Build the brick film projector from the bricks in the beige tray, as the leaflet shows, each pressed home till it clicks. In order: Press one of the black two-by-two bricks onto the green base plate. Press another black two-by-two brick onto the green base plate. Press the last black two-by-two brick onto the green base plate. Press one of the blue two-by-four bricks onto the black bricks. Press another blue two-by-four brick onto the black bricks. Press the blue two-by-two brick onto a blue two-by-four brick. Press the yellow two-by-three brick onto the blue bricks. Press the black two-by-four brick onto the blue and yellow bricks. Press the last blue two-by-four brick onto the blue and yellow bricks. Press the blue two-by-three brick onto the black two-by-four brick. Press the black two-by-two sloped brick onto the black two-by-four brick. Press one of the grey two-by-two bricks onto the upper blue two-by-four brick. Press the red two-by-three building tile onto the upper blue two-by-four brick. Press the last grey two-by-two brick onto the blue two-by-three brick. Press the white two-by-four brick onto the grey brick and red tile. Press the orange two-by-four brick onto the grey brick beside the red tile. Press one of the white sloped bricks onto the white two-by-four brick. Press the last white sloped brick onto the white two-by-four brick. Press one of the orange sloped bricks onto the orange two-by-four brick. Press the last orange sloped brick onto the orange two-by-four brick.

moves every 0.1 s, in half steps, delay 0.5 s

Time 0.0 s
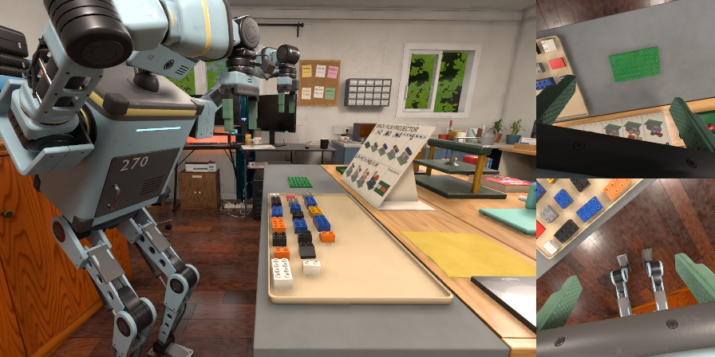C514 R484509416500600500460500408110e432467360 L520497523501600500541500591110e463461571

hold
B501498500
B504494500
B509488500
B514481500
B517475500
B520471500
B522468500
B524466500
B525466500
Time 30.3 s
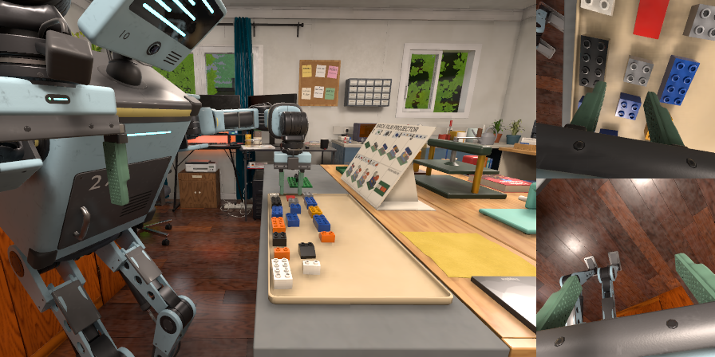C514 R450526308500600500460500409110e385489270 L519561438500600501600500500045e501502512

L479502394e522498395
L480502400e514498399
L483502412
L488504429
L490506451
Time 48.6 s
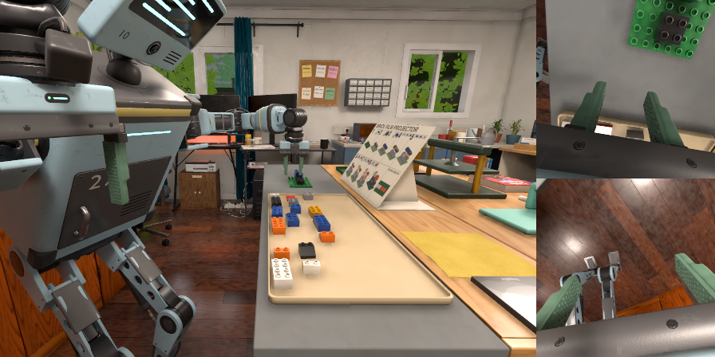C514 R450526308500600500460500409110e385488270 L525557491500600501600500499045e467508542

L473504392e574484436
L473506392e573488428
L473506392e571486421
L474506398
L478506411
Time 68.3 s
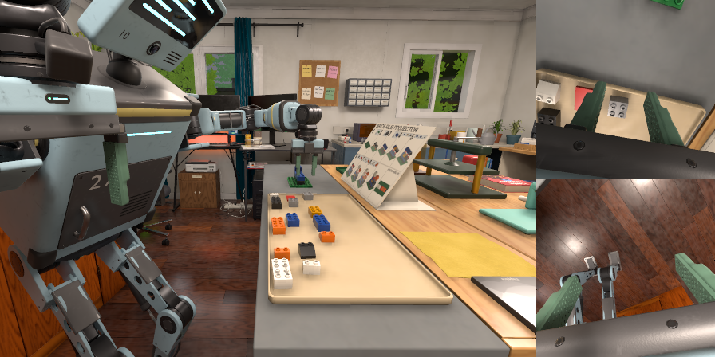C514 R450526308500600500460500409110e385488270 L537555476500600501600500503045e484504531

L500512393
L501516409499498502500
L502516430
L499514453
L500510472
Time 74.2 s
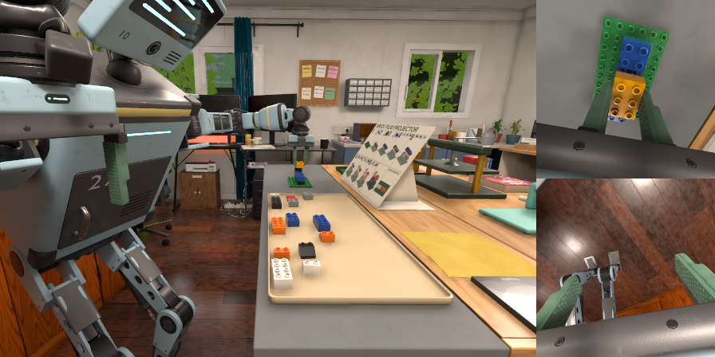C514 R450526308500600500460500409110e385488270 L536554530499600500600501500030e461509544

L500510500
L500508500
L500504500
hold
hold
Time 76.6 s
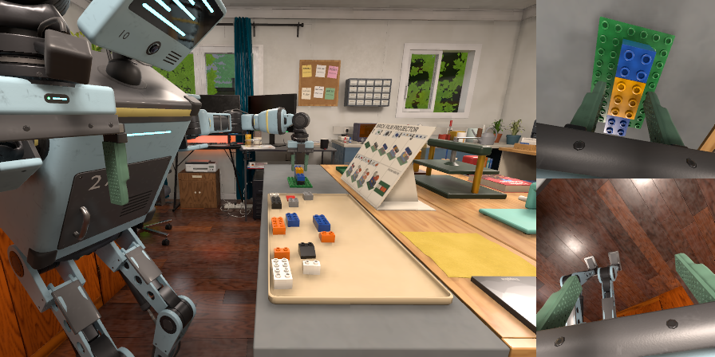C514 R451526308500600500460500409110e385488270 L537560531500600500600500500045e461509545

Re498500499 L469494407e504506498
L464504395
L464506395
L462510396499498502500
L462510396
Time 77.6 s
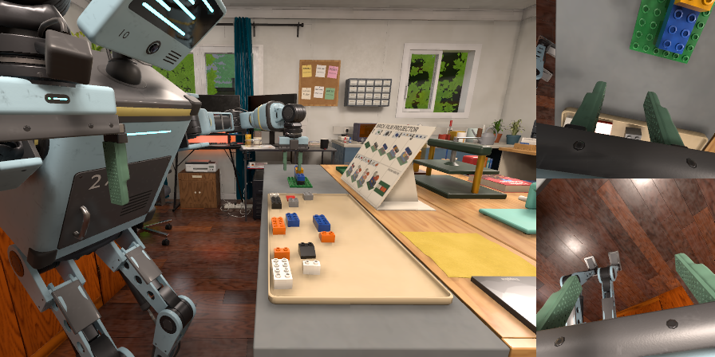C514 R450526308500600500460500409110e385488270 L524554493501600501600499502045e465508543

L466514401e568486449
L471516418500500500500e559486452
L477518436e548488459
L485518455e532496469
L490512471
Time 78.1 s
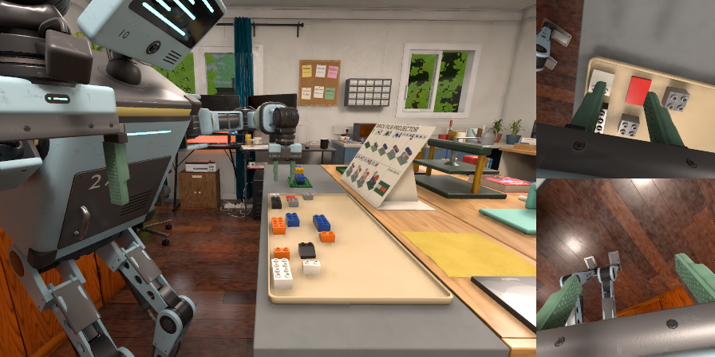C514 R450526308500600500460500409110e385488270 L513558462500600500600500503045e480506534

L496506486499498502500
R500500500
L500500500
hold
L500502500
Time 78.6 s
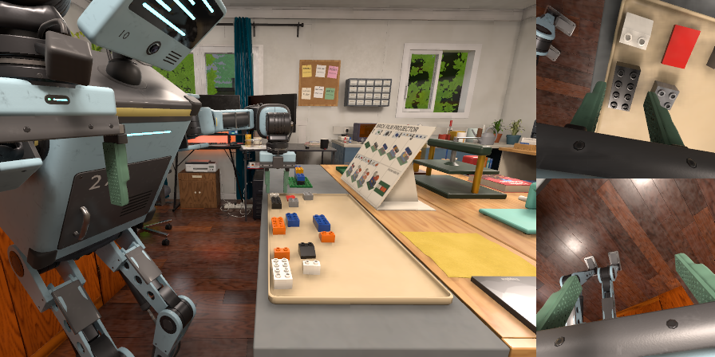C514 R450526308500600500460500409110e385488270 L509562448500600500600500503045e492503524

L502512501
L502522501
L502528501
L500528500
L500520500
L500512500
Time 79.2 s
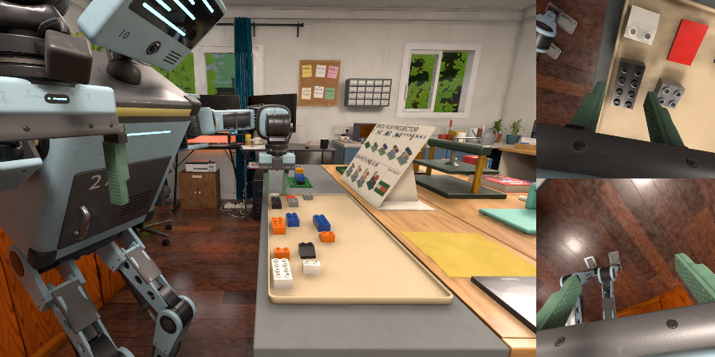C514 R450526308500600500460500409110e385488270 L508563448500600500600500504045e492504523

hold
hold
L501500498500500500460
L501500498500500500460
L500500500500500500460
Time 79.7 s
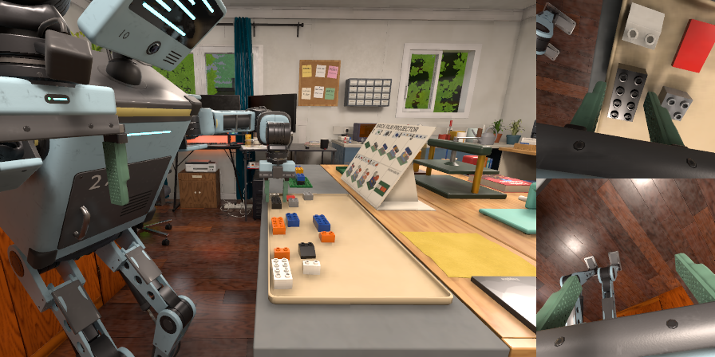C514 R450526308500600500460500409110e385488270 L509569448499600500600501504045e493506523

L499500502500500500469
hold
hold
hold
hold
L500488500
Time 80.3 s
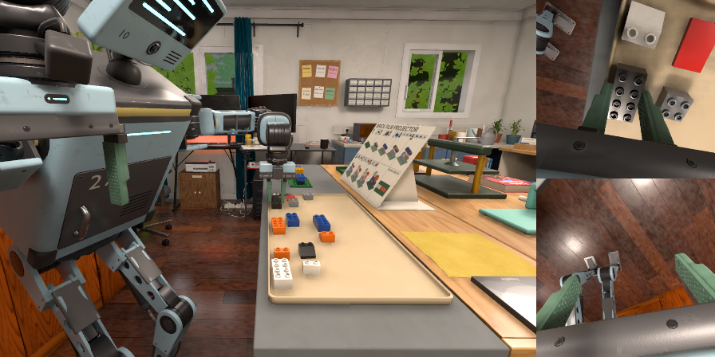C514 R450526308500600500460500409110e385488270 L509569448499600500600501504030e493506523

L500472500
L502456504
L506448515501502498500
L519454543
L530466572
L537474588
L538478591502502501500
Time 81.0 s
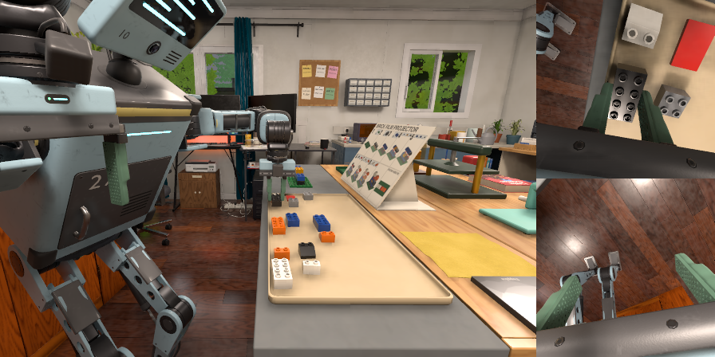C514 R450526308500600500460500409110e385488270 L509565448500600500600500504030e492504524

L539482592
L540484591
L539486589
L539488592
L539494592
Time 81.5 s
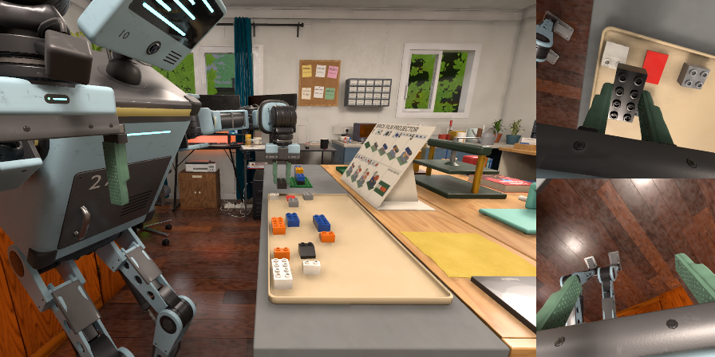C514 R450526308500600500460501409110e385488270 L516554467500600500600500503030e480505535

L539498592500502500500
L537500588
L537502583
L529506569
L522508553
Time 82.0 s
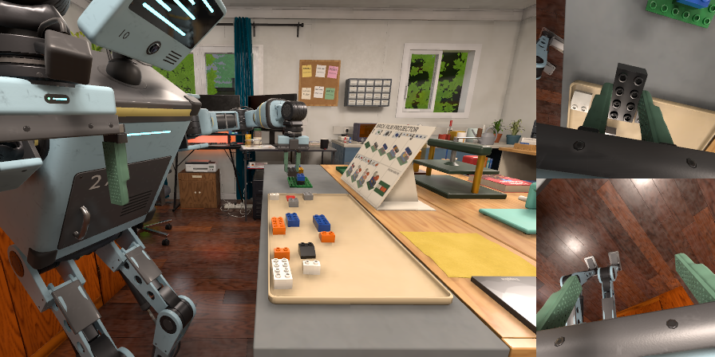C514 R450526308500600500460501409110e385488270 L526551490499600501600501502030e469507541

Re500498500 L515508535501502498500e499508502
L509508520
L505504509
hold
hold
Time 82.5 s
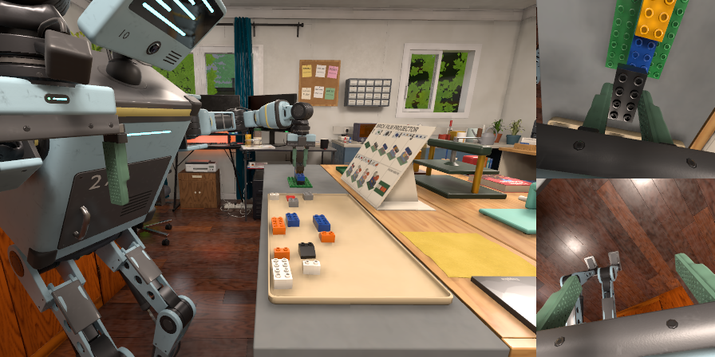C514 R451526308500600500460501409110e385488270 L535552512499600500600501501030e465507543

hold
hold
hold
L500500497
hold
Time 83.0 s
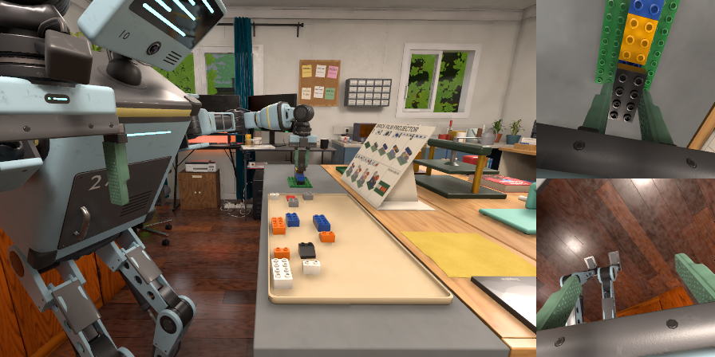C514 R450526308500600500460500409110e385488270 L537553516500600501600500500030e465508543

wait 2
L500508500
L499518502
L499520502
L500518503
L500514503
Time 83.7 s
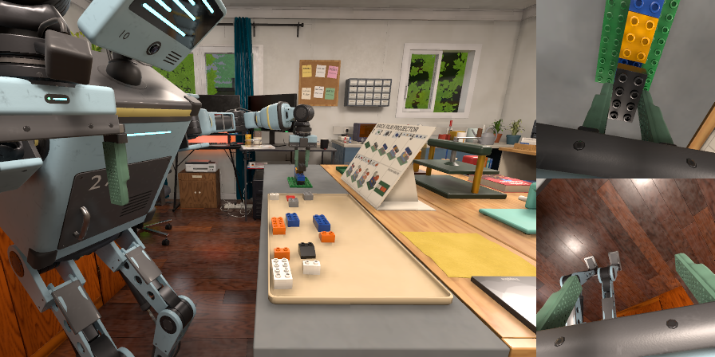C514 R450526308500600500460500409110e385488270 L537553515500600501600500500030e466508543

L500512500
L500510500
L500508500
hold
hold
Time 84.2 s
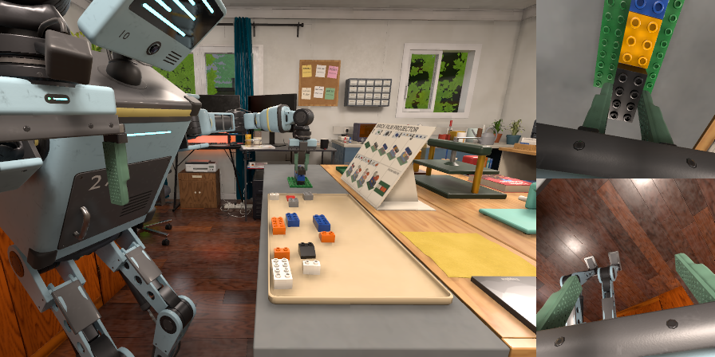C514 R450526308500600500460500409110e385488270 L537557516500600501600500500030e465508543

L500502500
L500498500
L500496503
L500498503
L502502501
L500506500
L500506500
hold
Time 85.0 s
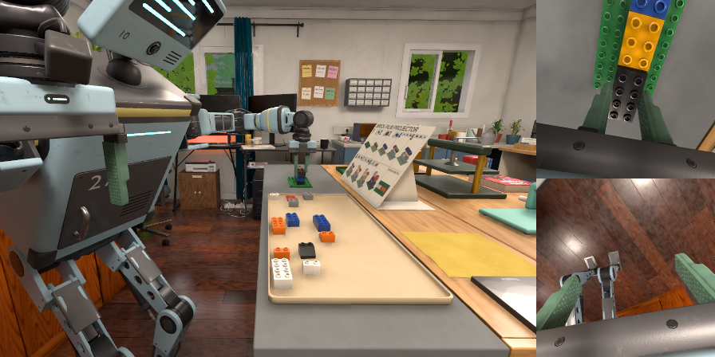C514 R451526308500600500460500409110e385488270 L537558516500600501600500500030e465508543

hold
L499514502
L498524503
L498530503
L498532506500500503500
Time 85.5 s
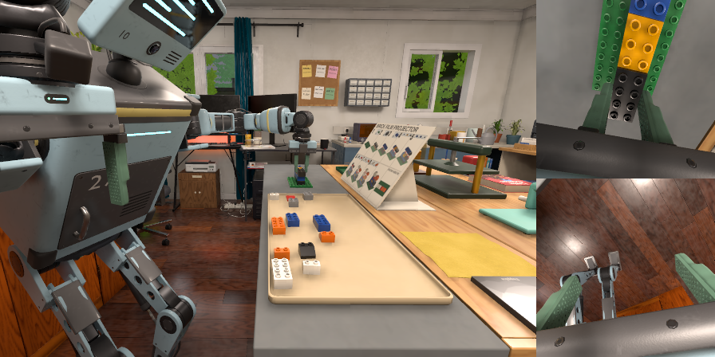C514 R450526308500600500460501409110e385488270 L537559516500600501600500500030e465508543

L498532506
hold
hold
L498516503
L500502500502500501515
L500500500
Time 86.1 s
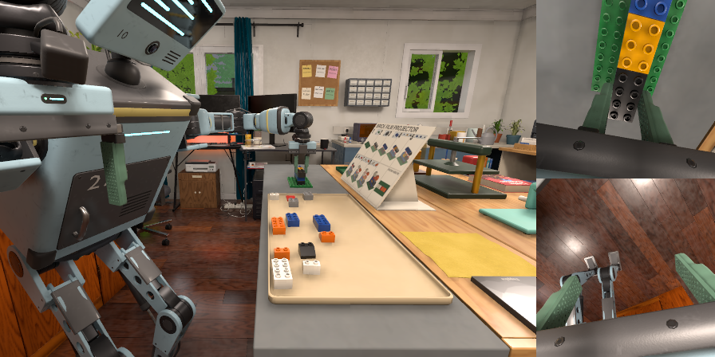C514 R450526308500600501460501409110e385488270 L537560516500600501600500500030e465508543

L500498500
hold
hold
L500500500
hold
hold
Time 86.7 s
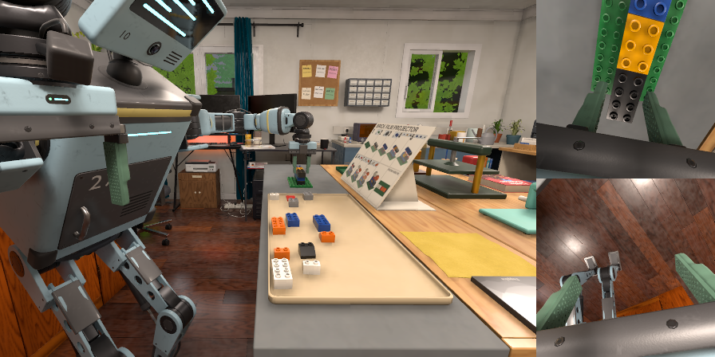C514 R451526308500600500460500409110e385488270 L537560516500600501600500501045e465508543

L500484500
L501470496
L500464477500498500500
L500470454
L500482426
L500498403
L500506393499498502500
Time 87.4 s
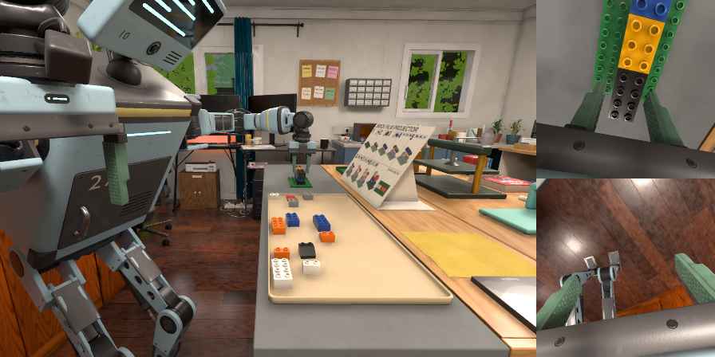C514 R451526308500600500460500409110e385488270 L537557516500600501600500501045e465508543

L500508393
Re502500501 L500508393e554484464
L500510393
L502506394
L500510393500498500500
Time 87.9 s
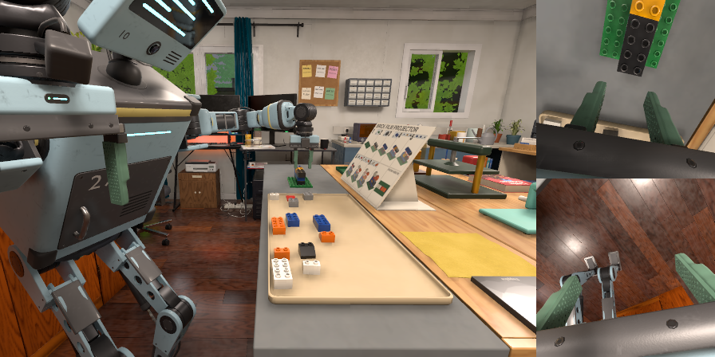C514 R450526308500600500460500409110e385488270 L537552498500600501600500502045e474506538

L500508393
L499508392
L500510393e556488429
L502508394498498499500e550484427
L502508392
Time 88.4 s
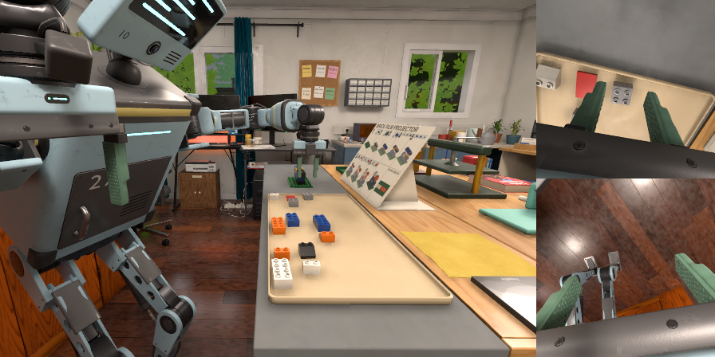C514 R450526308500600500460500409110e385488270 L537554469500600501600500503045e490503526

L500508393
L502510394
L501510399498498499500
L500514413e524502425
L501516434e515500443
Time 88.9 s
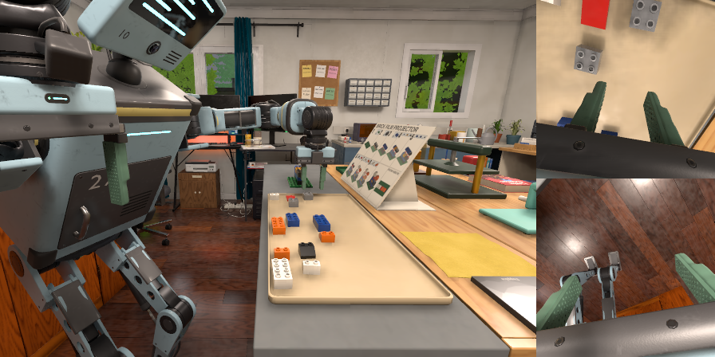C514 R450526308500600500460500409110e385488270 L537557436500600501600500504045e505500506

L500514454
L500512472
L500508487
hold
hold
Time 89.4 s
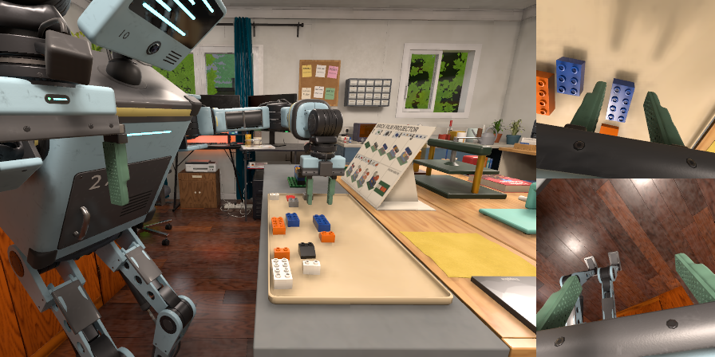C514 R450526308500600500460500409110e385488270 L538560413500600501600500505045e513501484

hold
hold
hold
L502498501
hold
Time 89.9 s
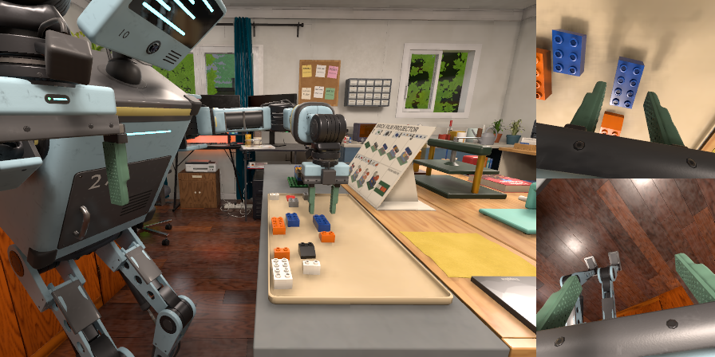C514 R450526308500600500460500409110e385488270 L538562408500600500600500505045e514502481

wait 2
L500514500500498500500
L499528502
L499534502
L500532500
L500522500
L498512499
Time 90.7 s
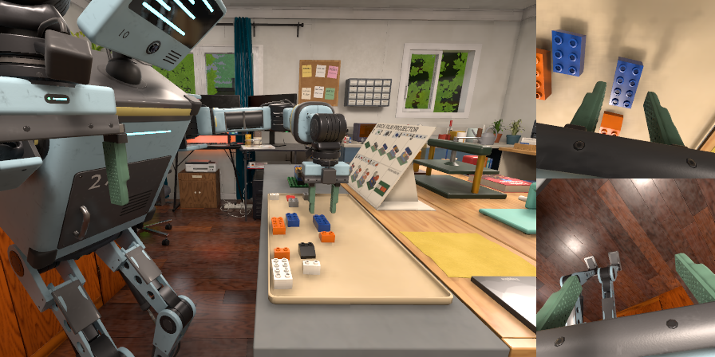C514 R450526308500600500460500409110e385488270 L538562408500600500600500505045e514502481

hold
L500502500
L500500500500500500460
L500500500500500500460
L500500500500500500460
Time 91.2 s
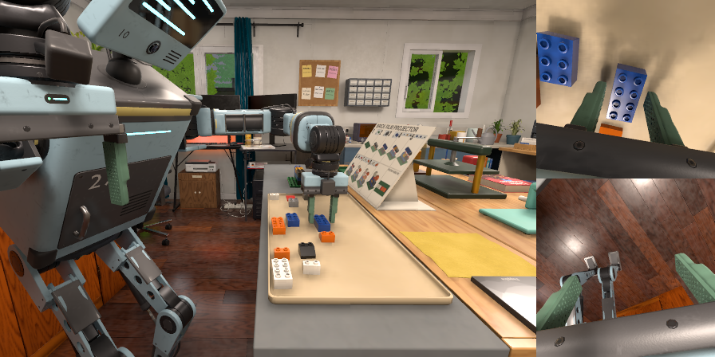C514 R451526308500600500460500409110e385488270 L538570408500600500600500506045e514506481

hold
hold
hold
L500500500500500500466
hold
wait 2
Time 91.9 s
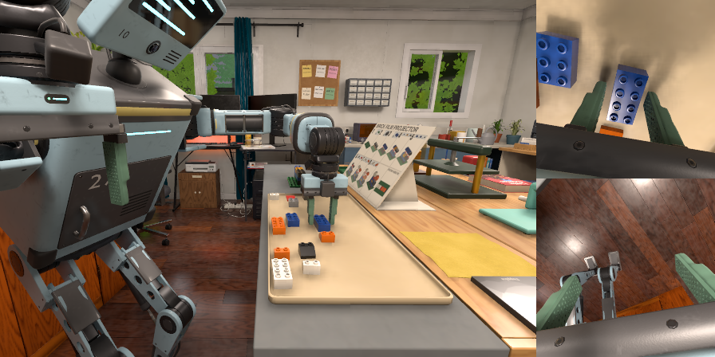C514 R450526308500600500460500409110e385488270 L538570408500600500600500506034e514506481

L500486500
L502472501
L501454508e497472510
L500446523
L499454556500502500500
L498472590
L500484607
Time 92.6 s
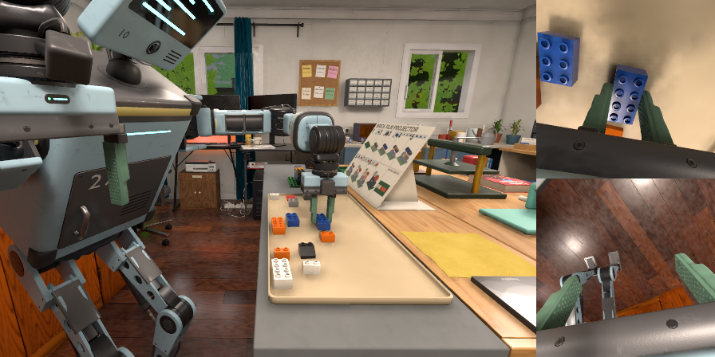C514 R451526308500600500460500409110e385488270 L538567408500600500600500506030e514505481

L500488610e464494591
L500488607502502501500
L498488608
L498488608
L500488610
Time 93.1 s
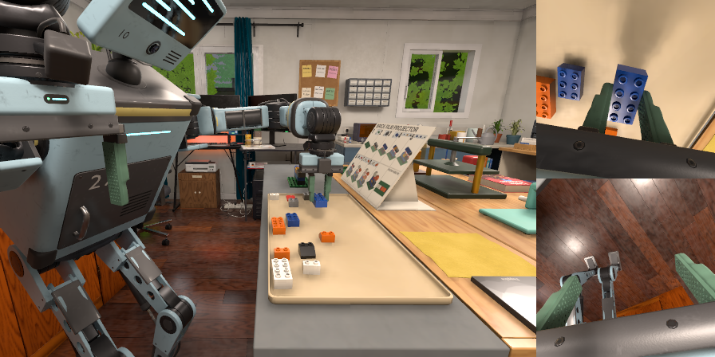C514 R451526308500600500460501409110e385488270 L538557426501600500600499505030e509500497

L500488607
L500488607
L501488608502502501500
L500490610
L498494608
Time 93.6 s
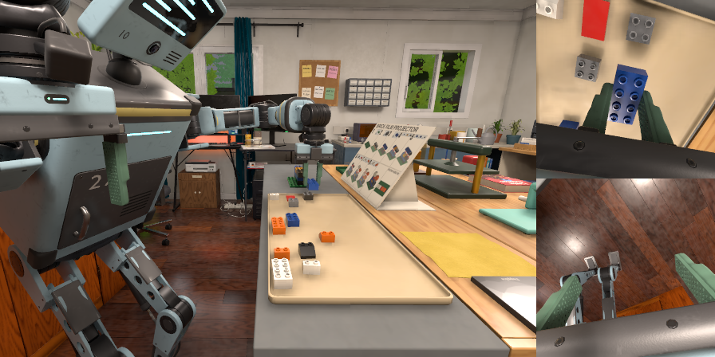C514 R450526308500600501460501409110e385488270 L537554455500600500600500504030e495502520

L498496608
L501498608500502500500
L501500608
L500502610
L500502607501500498500
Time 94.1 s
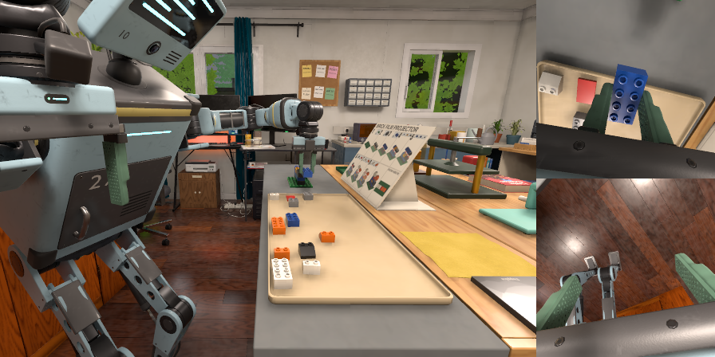C514 R450526308500600501460501409110e385488270 L537551485500600501600500503030e479505535

Re500498500 L499500604e465512515
L500502600503502500500e474512510
L502504581
L500508561
L500508541
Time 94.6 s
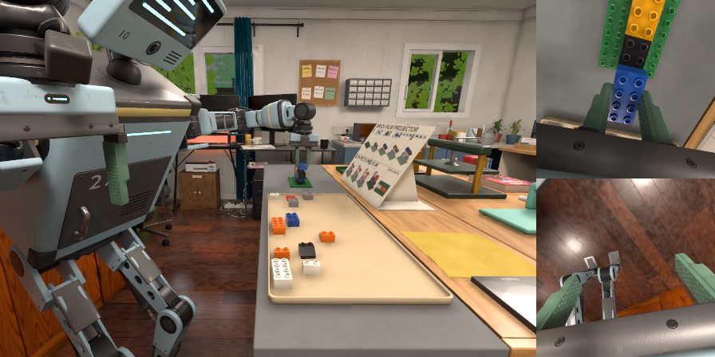C514 R450526308500600500460501409110e385488270 L537551518500600501600500502030e466507543

L500508526
hold
L500502503
hold
hold
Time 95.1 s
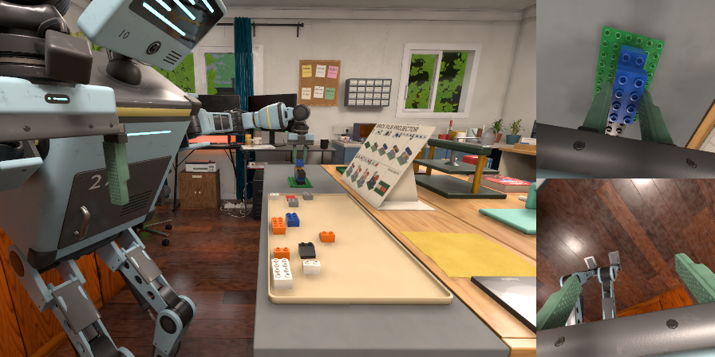C514 R450526308500600500460501409110e385488270 L537552535500600501600500501030e461509544

L500504500500502500500
L500508500
L500510500
L500508500
L500506500
L500504500
hold
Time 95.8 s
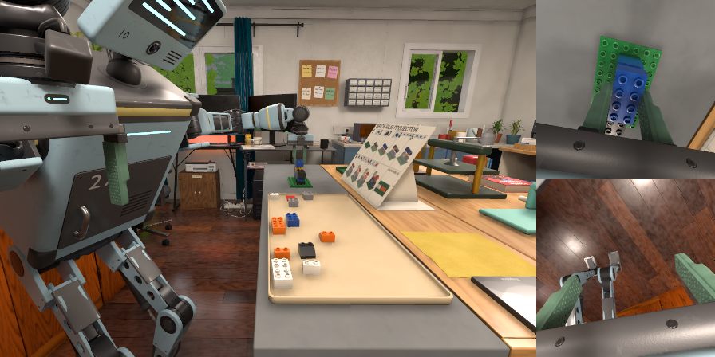C514 R450526308500600500460500409110e385488270 L537554537500600502600500501030e461509545

hold
L499514502
L498526503
L499534504
L498536506
L498536506
hold
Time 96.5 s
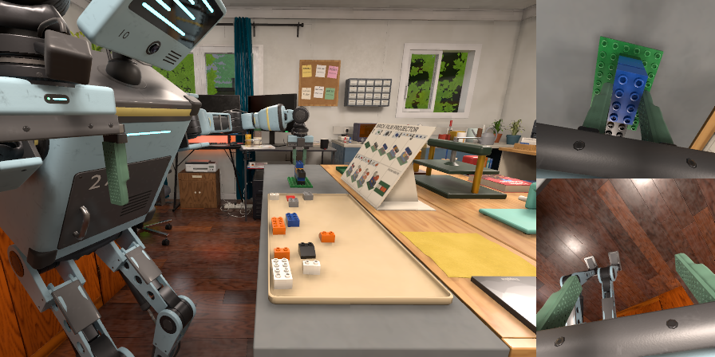C514 R450526308500600500460501409110e385488270 L537555536500600502600500501030e460509545

hold
L499516502
L500500500500500503515
L500498500
L500496497
